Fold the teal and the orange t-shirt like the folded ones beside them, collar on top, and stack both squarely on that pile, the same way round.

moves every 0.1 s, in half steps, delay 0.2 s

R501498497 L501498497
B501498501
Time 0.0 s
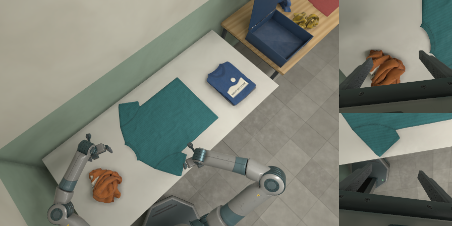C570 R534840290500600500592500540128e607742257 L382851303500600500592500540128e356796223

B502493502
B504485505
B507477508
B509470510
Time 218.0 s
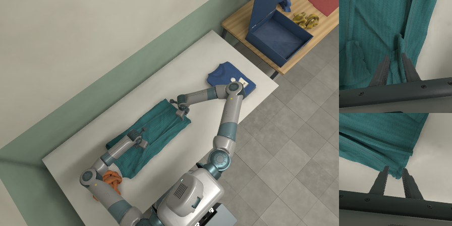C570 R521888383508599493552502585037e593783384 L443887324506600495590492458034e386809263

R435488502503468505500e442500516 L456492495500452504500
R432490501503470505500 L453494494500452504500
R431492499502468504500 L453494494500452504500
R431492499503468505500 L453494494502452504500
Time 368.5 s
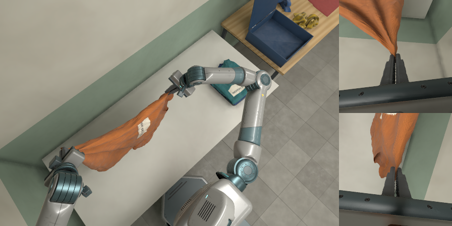C570 R492761374452587512432454557005e604731372 L396698284455574550438514423004e403677174

R514396517522514499500 L479510491507488492500
R512398514521512497500 L480510493508488493500
R508404510521512497500e469442494 L482510492508488493500
R504410507520512498500 L483510494506488494500
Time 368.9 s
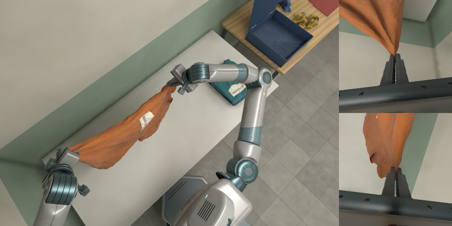C570 R495742378454584529436447556005e602724371 L392701283455574550445521419004e402679172

R503416505520510498500 L484510493505490493500
R502420504518510499500 L484510493505492493500
R504426503516508500500 L487508493506492494500
R501430502515508498500 L487508493504492495500
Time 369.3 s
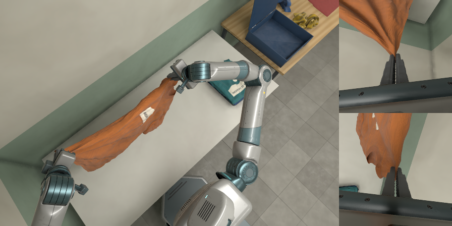C570 R495728380457581540439441553005e597715370 L389703282455574549451526417004e401681171

R503436501513508499500 L490506494504492495500
R501442502513508499500 L490506494504494495500
R501448502512506500500 L491504496504494495500
R503452501509506500500 L493504495
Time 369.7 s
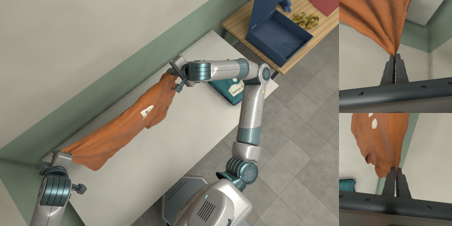C570 R496717381460578549441437551005e593708369 L387704282455574550456530415004e400683170

R502458499509504500500e490470490 L495504496504496498500
R502464499506504499500e493468488 L495504496502496499500
R502470499506504499500e499468487 L498502496502496499500
R502476499e500474488 L498500496502496499500
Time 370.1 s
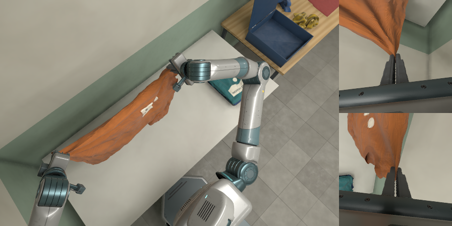C570 R495710381462575554442435550005e591704367 L385705281455574550458532415004e399684169

R504482498504502500500e501482493
R504488498e500490496 L501500497
hold
hold
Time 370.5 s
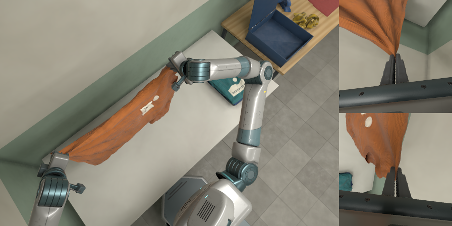C570 R495707381463574556443434549005e591699365 L384706281455574550460533414004e399684169

hold
hold
hold
hold
R502496495
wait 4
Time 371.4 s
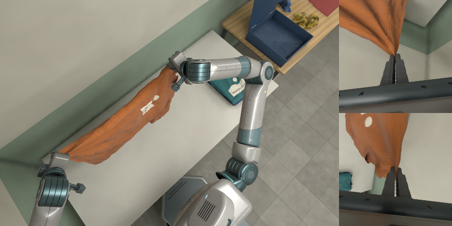C570 R495706381463574557443434549005e591698365 L384706281455574550460533414004e399684169

R502498499 L502498499
R503500501
R501502502501500502500 L499500503
R498504505 L498500505e501496506
R498504508 L498502508e500496509
R496506514501500502500 L497502511503500501500e499498510
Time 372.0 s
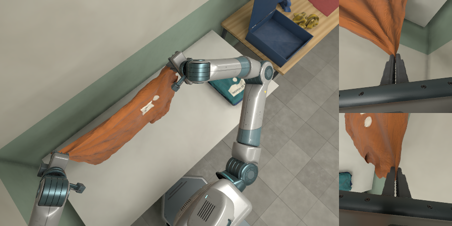C570 R495706381463573557443434549005e591698365 L384706282455574550460533414004e399684169

R495508516 L494502515e498500513
R495510519502500504500 L494504517
R493512520 L491506521504500503500
R490512524504500503500 L490508524
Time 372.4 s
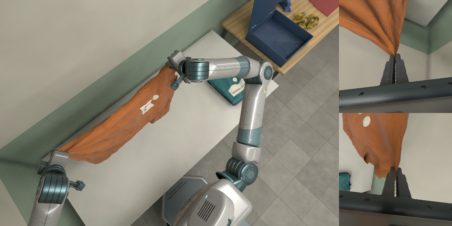C570 R494708384462573557444433548005e591699366 L383707284455574550460533415004e399684170

R490514528504500503500 L488508527504500503500
R488516532504500503500 L487508530504500503500
R487520535505498504500 L484510534504500503500
R484520536 L485512538505500504500
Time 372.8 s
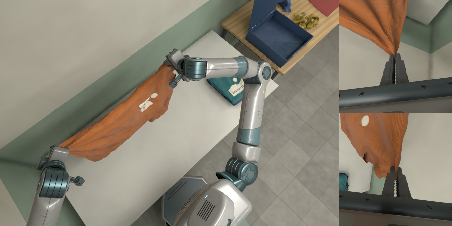C570 R492710388461572558444432547005e591702366 L381708288454572551460534415004e398684173

R483524539505498504500 L484512541505500504500
R483524544505500504500 L483512544505500504500
R480526547505500504500 L479514546505500504500e495502537
R480528550506500506500 L479516548505500504500e496502539
